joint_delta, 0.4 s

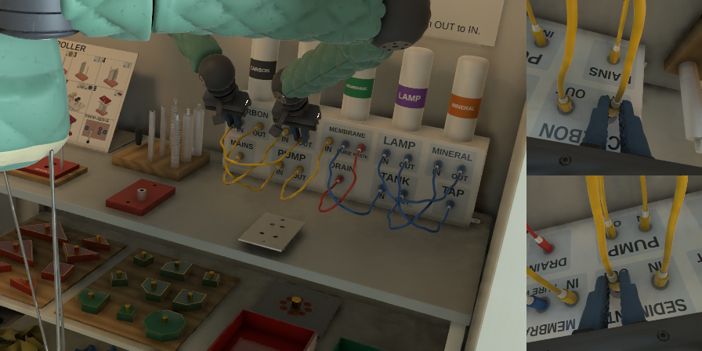R joints 91 19 -118 97 43 -39 72, 837 114 999, 52 37 -77, -58 81 0, 13. L joints 97 43 -129 119 -140 79 -52, 727 265 997, 52 37 -77, -58 81 0, 13. Torso joints 857. Base. Camera -172 -1197 1535, 53 77 -37, 84 -53 9

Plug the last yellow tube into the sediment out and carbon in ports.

R499485501473519509484488 L502506500483502484483487 B500500500
